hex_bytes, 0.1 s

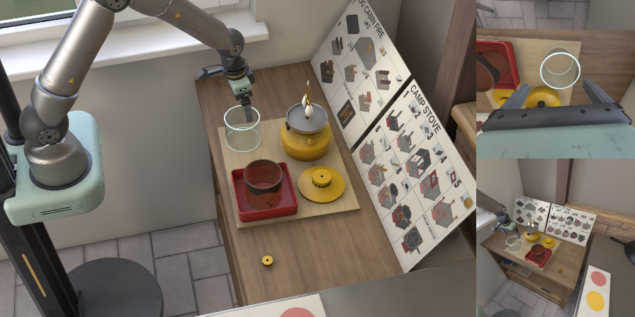R -47 1239 1329, 11 99 3, -29 0 96, 110. Base. Camera 2209, -4 74 67, 100 5 0

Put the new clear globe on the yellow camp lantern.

804832859800800800000800800800
